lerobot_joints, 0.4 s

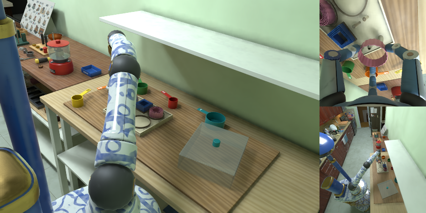R joints -40 54 23 46 -21 77 -64, 484 480 988, 9 5 -99, -52 86 0, 67, tips 0 -41 146, 36 20 146, -36 20 146. Torso joints 516. Base. Camera -216 -367 1585, 65 55 -52, 68 -73 6
{"j1.pos": -40.4, "j2.pos": 54.2, "j3.pos": 22.8, "j4.pos": 46.0, "j5.pos": -21.2, "j6.pos": 77.1, "j7.pos": -63.8, "grip.pos": 47, "thumb_x.pos": 0.0, "thumb_y.pos": -41.4, "thumb_z.pos": 146.2, "index_x.pos": 35.8, "index_y.pos": 20.2, "index_z.pos": 146.3, "middle_x.pos": -36.0, "middle_y.pos": 20.5, "middle_z.pos": 146.1, "t1.pos": 516.1, "forward.pos": 0.0, "left.pos": 0.0, "turn_left.pos": 0.0}

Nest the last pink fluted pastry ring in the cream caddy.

{"j1.pos": -34.1, "j2.pos": 51.1, "j3.pos": 19.3, "j4.pos": 50.4, "j5.pos": -18.6, "j6.pos": 76.4, "j7.pos": -53.5, "grip.pos": 36, "thumb_x.pos": 0.0, "thumb_y.pos": -33.6, "thumb_z.pos": 144.7, "index_x.pos": 25.0, "index_y.pos": 14.3, "index_z.pos": 143.7, "middle_x.pos": -25.0, "middle_y.pos": 14.5, "middle_z.pos": 143.4, "t1.pos": 516.1, "forward.pos": 0.2, "left.pos": -0.2, "turn_left.pos": 0.0}
